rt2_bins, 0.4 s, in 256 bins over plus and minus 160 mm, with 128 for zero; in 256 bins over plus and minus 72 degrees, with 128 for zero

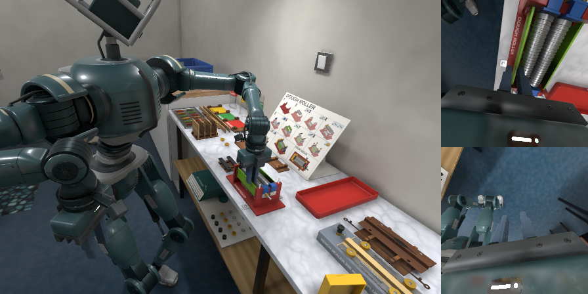R 270 -346 174, 0 1 -100, 26 -96 -1, 25. L 459 131 98, 0 0 -100, 66 75 0, 13. Base. Camera 622 -551 597, -34 81 -48, 91 41 4

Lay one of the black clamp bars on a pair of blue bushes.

0 128 128 128 128 128 128 197 124 131 159 128 128 128 184 128 128 128
